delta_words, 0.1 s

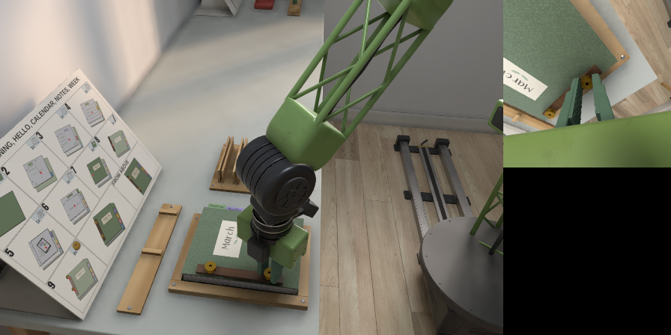R 35 615 431, 0 100 0, 78 0 -63, 19. Base. Camera 659, 0 64 77, 100 -1 0

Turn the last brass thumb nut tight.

R right 0 cw 21 close 19 B500500500
